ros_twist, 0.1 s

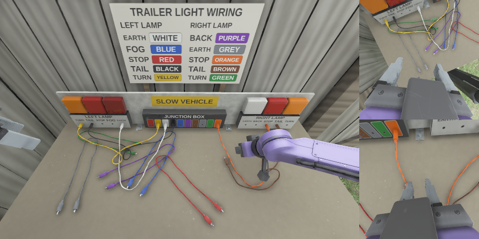R 481 -250 82, 50 8 -86, 16 -99 0, 31. L 375 404 303, 32 -20 -93, -54 -84 0, 80. Base. Head 0 46. Camera 130 1 622, 69 1 -72, 1 -100 0

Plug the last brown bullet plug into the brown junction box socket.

right_twist: {linear: {x: -0.056, y: 0.091, z: -0.030}, angular: {x: -0.06, y: 0.00, z: 0.12}}
right_gripper: {position: 0.031}
left_twist: {linear: {x: 0.000, y: 0.000, z: 0.000}, angular: {x: 0.00, y: 0.00, z: 0.00}}
left_gripper: {position: 0.080}
cmd_vel: {linear: {x: 0.000, y: 0.000}, angular: {z: 0.00}}
head: {pan: 0.00, tilt: 0.00}
